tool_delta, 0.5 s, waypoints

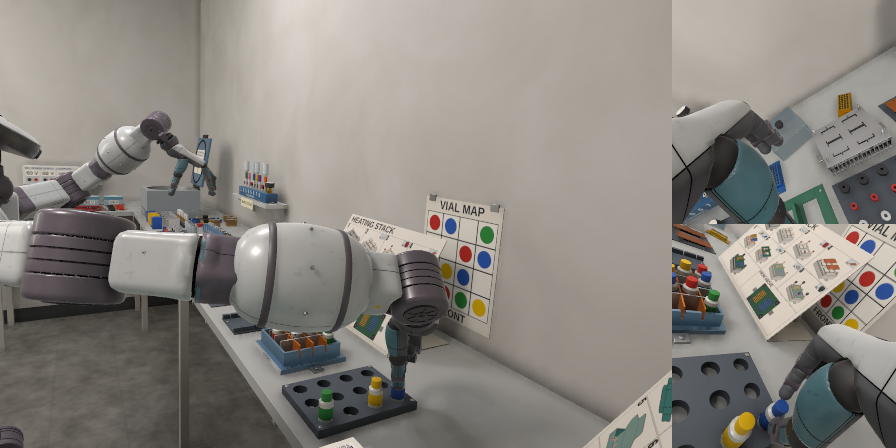R 139 390 755, 0 99 13, 30 -13 95, 12, tips 21 35 153, 23 81 155, 9 54 93. L -505 170 1591, 0 100 0, -84 0 -55, 119, tips 22 14 152, 30 -130 154, 6 -130 154. Base. Camera 458, 1 16 99, 100 -5 0

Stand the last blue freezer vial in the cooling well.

R500500500500500500490t500505501i501491500m500500499 L500500500 B500500500
